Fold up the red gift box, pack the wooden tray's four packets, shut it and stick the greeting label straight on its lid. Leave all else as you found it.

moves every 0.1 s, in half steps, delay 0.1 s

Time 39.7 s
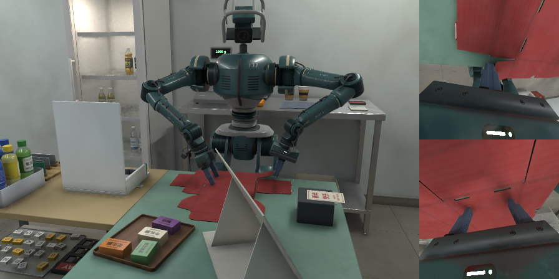C515 R507635595542590491520501598079e437551646 L571634607469595506407469519000e649542622

L444470508503500513500
L440480509
L438490511502500499500e453494461
L441506511499502480500
L447518509493500461500
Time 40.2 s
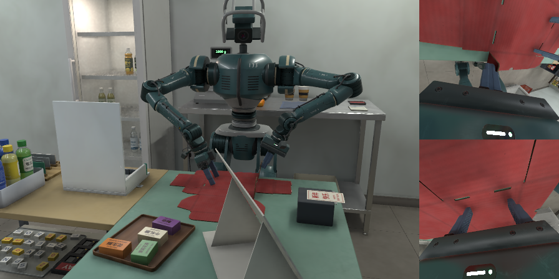C515 R507635595542590491520501598079e437551646 L557626610460591507411459518000e644542618

L453528506490498451500
L460536503490500451500
L474538501494500465500
L486532499497500484500
L496520498499500496500
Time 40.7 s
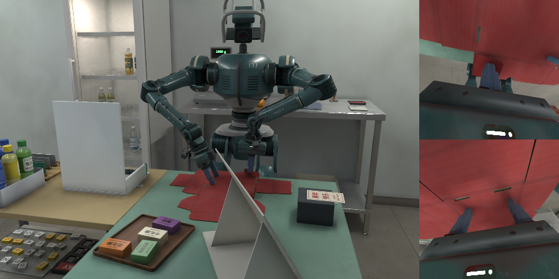C515 R507635595542590491520501598079e437551646 L545633612498600500402498520000e612542603

L499506498
L503492497
L507480496502500499500e510478499
L518470493
L531464490
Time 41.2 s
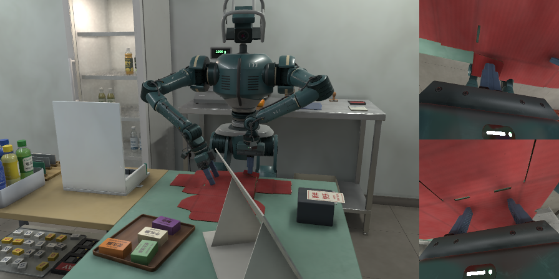C515 R507635595542590491520501598079e437551646 L546633612500600499402500520000e610542603

L541468489
L546478487501498502500
L552488484504492507500
L554494483506484516510
L552496484512472526506e604502551
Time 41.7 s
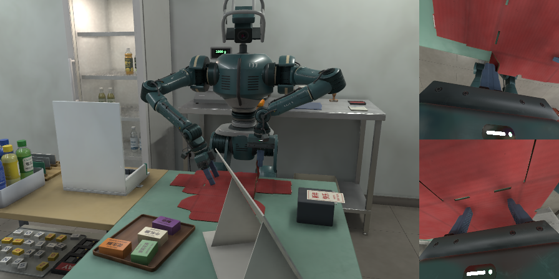C515 R507635595542590491520501598079e437551646 L557625610498600500402498518000e625536607

L548496485521462534514e604506564
L529498488530460535500
L512502490537462531527
L501502492542466530500
L498502494544468530524
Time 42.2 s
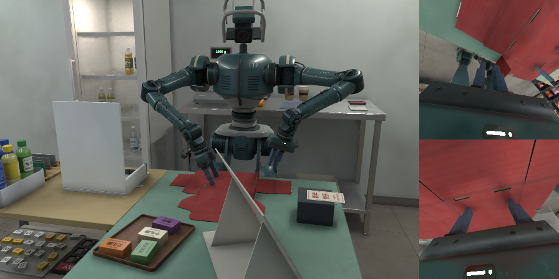C515 R507635595542590491520501598079e437551646 L567624607466593516407470481021e648539621

L496504495543468529500
L495504494545468528521
L493502495545468528500
L492502497545468528520
L492502497543470526500
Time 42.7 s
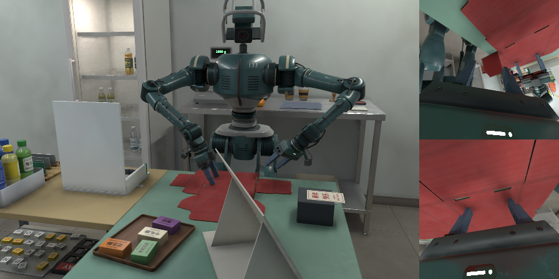C515 R507635595542590491520501598079e437551646 L566624607435568534429463440059e653548627

L490502495542470527520
L489502496543470529500e504556526
L489504496543470529520e503566534
L492504497543470526500e503562537
L492502497541472526514e501562541
